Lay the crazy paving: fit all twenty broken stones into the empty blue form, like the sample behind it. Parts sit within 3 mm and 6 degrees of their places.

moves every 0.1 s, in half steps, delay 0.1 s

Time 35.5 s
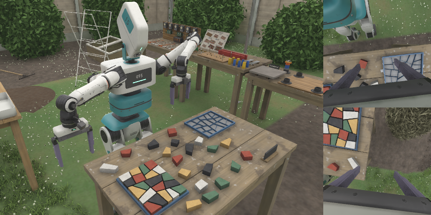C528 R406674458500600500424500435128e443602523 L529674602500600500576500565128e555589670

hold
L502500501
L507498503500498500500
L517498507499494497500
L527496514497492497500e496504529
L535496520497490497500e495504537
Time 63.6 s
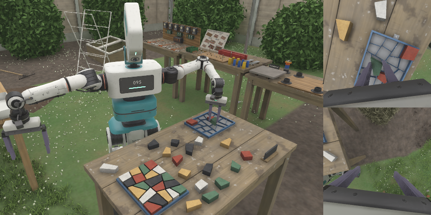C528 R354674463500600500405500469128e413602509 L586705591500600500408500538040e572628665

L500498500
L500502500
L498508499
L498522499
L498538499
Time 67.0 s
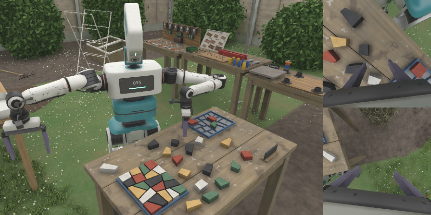C528 R354674463500600500405500469128e413602509 L531707557501600500508500600081e590642607

L382500455499568502500e442512348
L379500458499570502500e427510357
L381500464499568502500
L385502470499566502500
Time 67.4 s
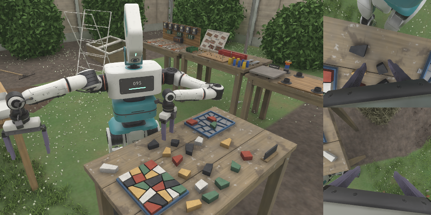C528 R354674463500600500405500469128e413602509 L505707547501600500557499582081e578645573

L399506476499558502500
L422512484499544502500
L452516490499526502500
L480518496
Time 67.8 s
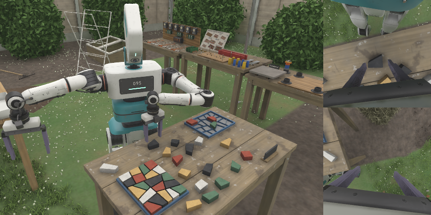C528 R354674463500600500405500469128e413602509 L485708542501600500584499555081e560646554

L498514499
hold
L500502500
hold
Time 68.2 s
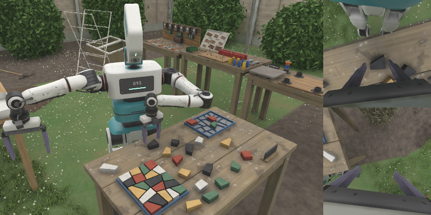C528 R354674463500600500405500469128e413602509 L484711542500600500585500553081e558648553

hold
L502512501500502500500
L501522503
L501524503
L502518501
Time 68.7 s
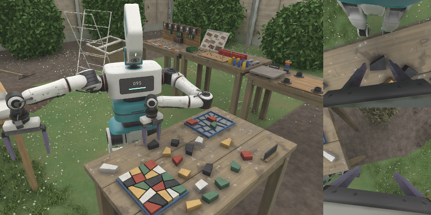C528 R354674463500600500405500469128e413602509 L484713542500600500585500552081e559649553

hold
L500502500
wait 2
L500500500500500500460
L500500500500500500460
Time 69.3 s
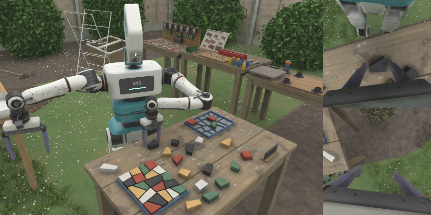C528 R354674463500600500405500469128e413602509 L485716542500600500585500552081e559651554

L500500500500500500460
L500500500500500500460
L500500500500500500490
L500500500500500500490
L500488500500500500490
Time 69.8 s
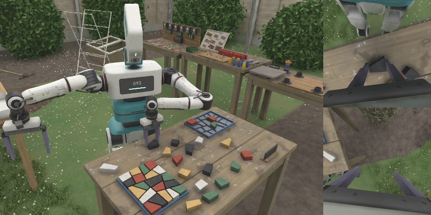C528 R354674463500600500405500469128e413602509 L485716542500600500585500552063e559651554

L500464500
L516442503500488500500
L548434510500468500500
L582446518500444500500
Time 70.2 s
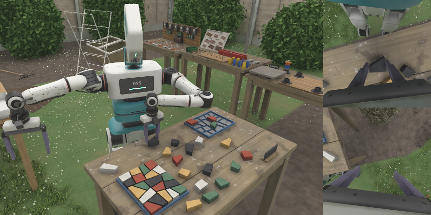C528 R354674463500600500405500469128e413602509 L486709543500600500583500555063e560647554

L611470526500426500500
L625488533501414498500
L629496540503410499500
L627498544503410499500
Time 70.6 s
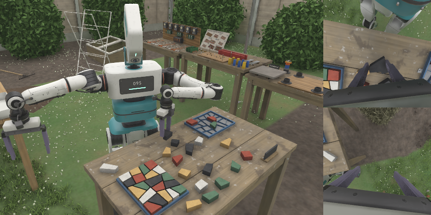C528 R354674463500600500405500469128e413602509 L508701548500600499545501590063e578643573

L626500546501410498500
L625500550501410498500
L625500554501410498500
L622500560501410498500
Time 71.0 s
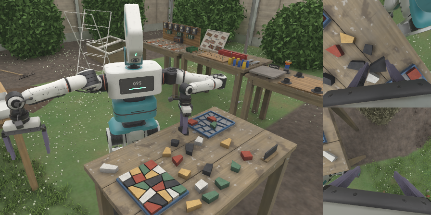C528 R354674463500600500405500469128e413602509 L535701558500600500478500598063e590640609

L619500562501410498500
L618500564501412498500
L617498568501412498500e454476622
L612498573500410500500
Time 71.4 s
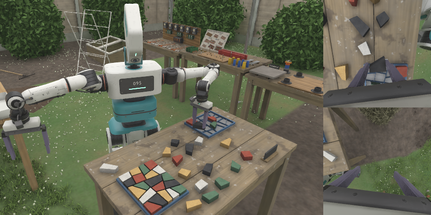C528 R354674463500600500405500469128e413602509 L561701571500600500422500562063e585633643

L609498576500410500500
L608500582503412499500
L606500583503412499500e456488555
L600500585501412498500e461496544
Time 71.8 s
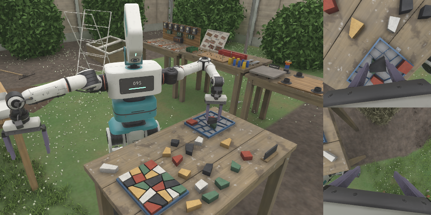C528 R354674463500600500405500469128e413602509 L585701588499600500400499499063e574629662

L599500584501414498500e467494536
L585504576501424498500e477494523
L561510559503442499500e489496510
L537514536503464499500e496500505
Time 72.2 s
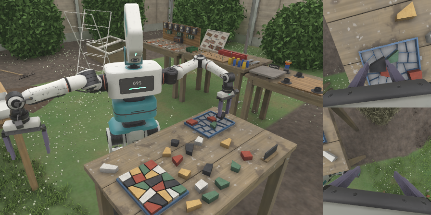C528 R354674463500600500405500469128e413602509 L606702606499600499420499439063e567628670

L516516513501486498500
L504512502
hold
L498500499
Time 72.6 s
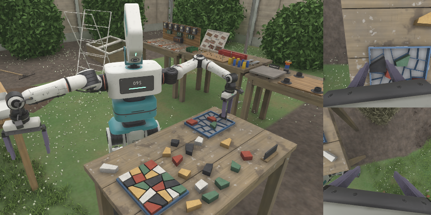C528 R354674463500600500405500469128e413602509 L611705611500600500431500427063e566628671

hold
hold
L498506499
L498514499500502500500
L500530500
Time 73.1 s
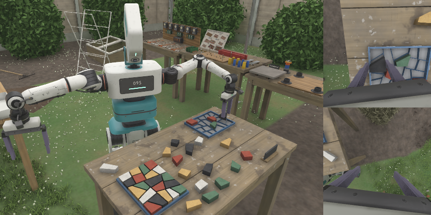C528 R354674463500600500405500469128e413602509 L611706611500600500431500428063e566628671

L500540500
L500534500
L500520500
L500508500
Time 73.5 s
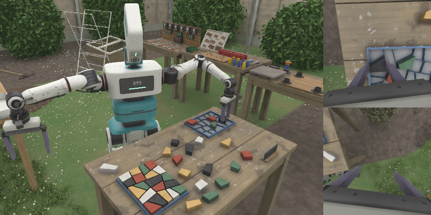C528 R354674463500600500405500469128e413602509 L611713610500600500431500428063e567628670

hold
hold
L500500500500500500535
hold
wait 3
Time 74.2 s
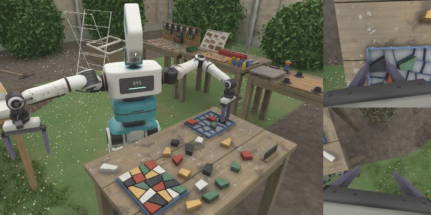C528 R354674463500600500405500469128e413602509 L611714610500600500431500428071e568628669

hold
L500488496
L497468488
L491462461500498500500e515508485
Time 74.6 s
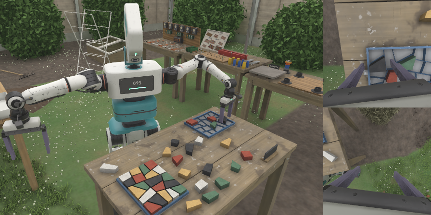C528 R354674463500600500405500469128e413602509 L611714610500600500431500428098e568628669

L482470420e536516463
L476482389500496500500
L473494377
L471498370500496500500
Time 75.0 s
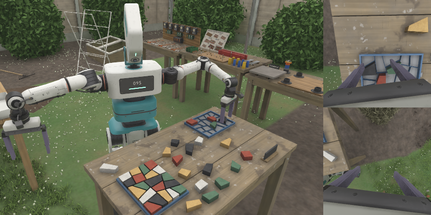C528 R354674463500600500405500469128e413602509 L608707598500600500431500427098e574630662

L471500370500496500500
L472502373500496500500
L473502375500496500500
L475506391497496501500
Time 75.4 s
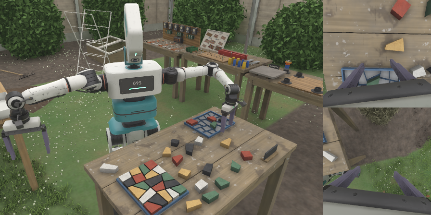C528 R354674463500600500405500469128e413602509 L602706570500600500434501425098e586634640

L482512416
L489516450498498499500
L496518479
L501516498
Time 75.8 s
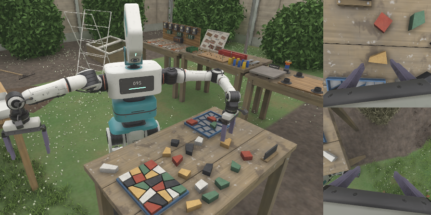C528 R354674463500600500405500469128e413602509 L597708549500600500436500423098e590639623

hold
L500500500
hold
hold
L500512500
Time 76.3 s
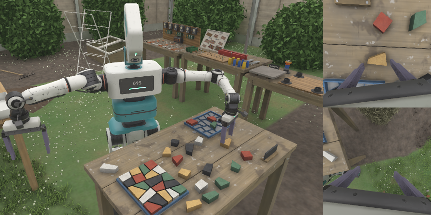C528 R354674463500600500405500469128e413602509 L597711548500600500436500423098e590639623

L502522501
L502524501
L500518500
L500510500
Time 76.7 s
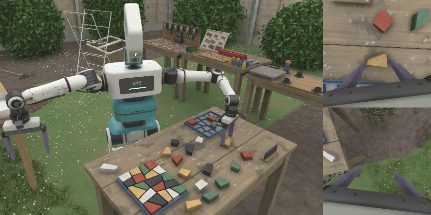C528 R354674463500600500405500469128e413602509 L597714548500600500436500423098e590639623

L500504500
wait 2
L500500500500500500460
L500500500500500500460
L500500500500500500460
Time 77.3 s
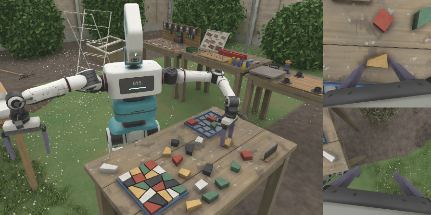C528 R354674463500600500405500469128e413602509 L597716548500600500436500423098e590640622

hold
L500500500500500500460
L500500500500500500490
L500496500500500500490
L500476500500502500490
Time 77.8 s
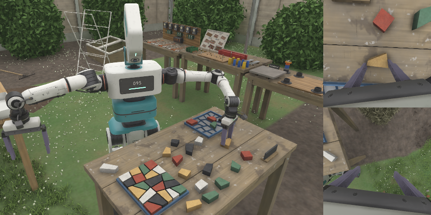C528 R354674463500600500405500469128e413602509 L597716548500600500436500423079e590640622

L499454502500506500500
L499446513500532500500
L500448526500560500500
L501460533500576500500
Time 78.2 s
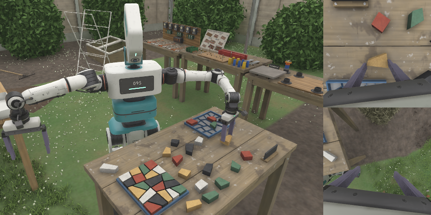C528 R354674463500600500405500469128e413602509 L597708549500600500428500430079e590638624

L500474535500584500500
L499486537500586500500
L499492537500588500500
L500494535500588500500
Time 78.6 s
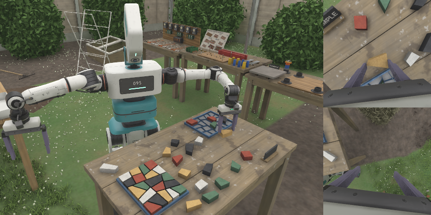C528 R354674463500600500405500469128e413602509 L597702557500600500401500484079e589636632

L500496535502586501500
L499498537502586501500
Re502500501 L499498537500588500500e489498535
L499498537500588500500
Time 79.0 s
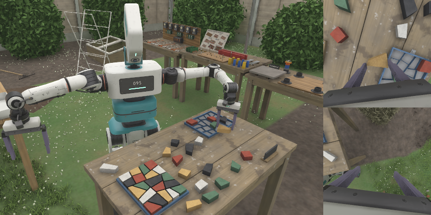C528 R354674463500600500405500469128e413602509 L597701564500600500412500547079e587634639

L500498535500588500500
L499500537502588501500
L500500535500586500500
L500500535500586500500
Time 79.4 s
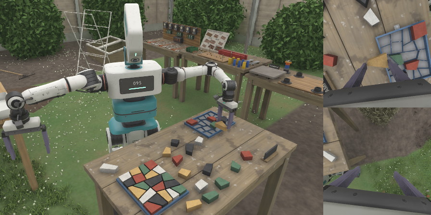C528 R354674463500600500405500469128e413602509 L597701572500600500460500592079e584633646

L499500537500588500500
L500502535502586501500e485498530
L499504532502580501500e485504529
L500506526501566498500
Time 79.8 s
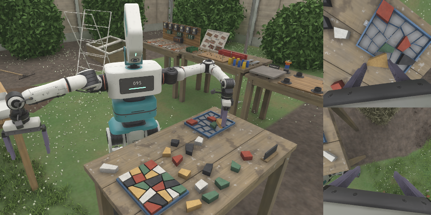C528 R354674463500600500405500469128e413602509 L597701579500600500516500599079e580632653

L500508520501548498500
L500512511500526500500
L500514504
L499510502
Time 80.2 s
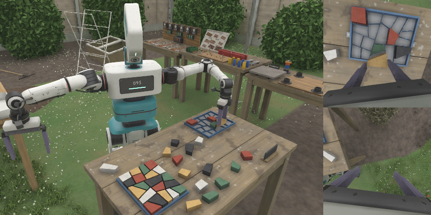C528 R354674463500600500405500469128e413602509 L597704584500600500557500582079e578632657

L500502500
hold
hold
L499506502
L497514503
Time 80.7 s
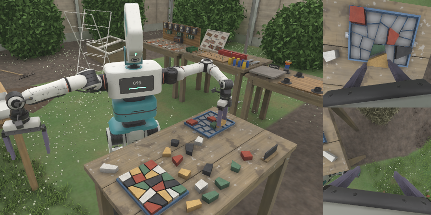C528 R354674463500600500405500469128e413602509 L597705584500600500557500582079e578631657

L497530503
L500540500
L500534500
L500520500
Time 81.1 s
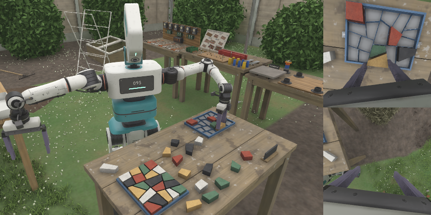C528 R354674463500600500405500469128e413602509 L597712585500600500557500582079e578631657

L500508500
L500500500500502500500
hold
hold
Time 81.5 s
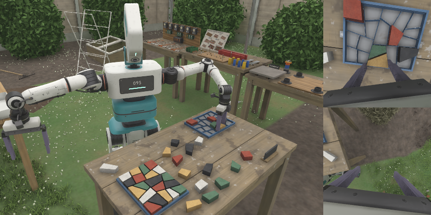C528 R354674463500600500405500469128e413602509 L597714585500600500557500582079e578631656

L500500500500500500510
hold
hold
hold
L498496499
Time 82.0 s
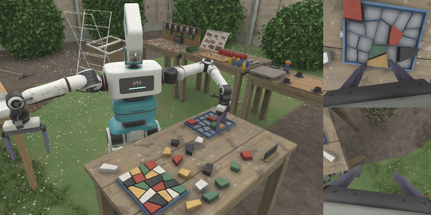C528 R354674463500600500405500469128e413602509 L597714585500600500558500582089e578631656

L493478495
L483462484500502500500
L457464458500506500500
L431476429500510500500
